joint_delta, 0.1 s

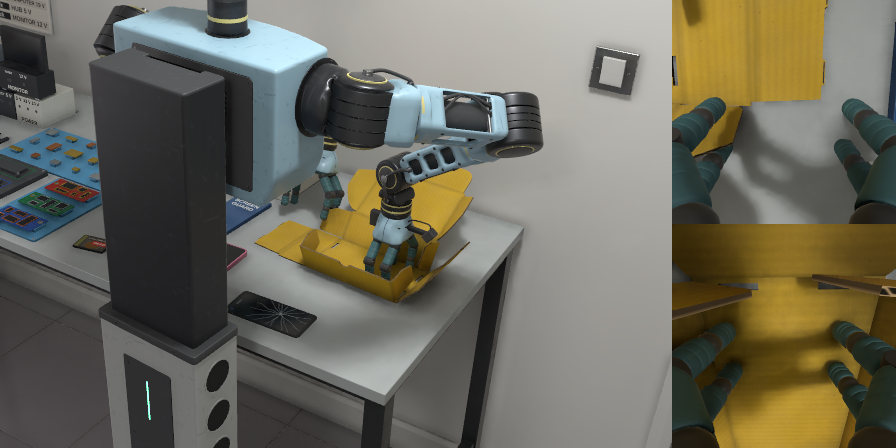R joints 80 37 -124 107 -113 55 80, 366 -148 17, 0 0 -100, -100 0 0, 73, tips 18 -44 131, 19 45 131, -19 45 131, -19 -44 131. L joints 45 15 -59 64 -123 99 130, 446 111 40, -32 0 -95, 0 100 0, 87, tips 19 51 131, 19 -52 131, -19 -51 131, -19 51 131. Torso joints 791. Base. Camera -972 -871 986, 73 47 -50, 56 -83 5

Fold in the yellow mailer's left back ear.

R487493496484492490502497t499501501i500499501m500498501r500499500 L467522504608522551574501t500500500i500500500m500499500r500499500 T499 B500500500
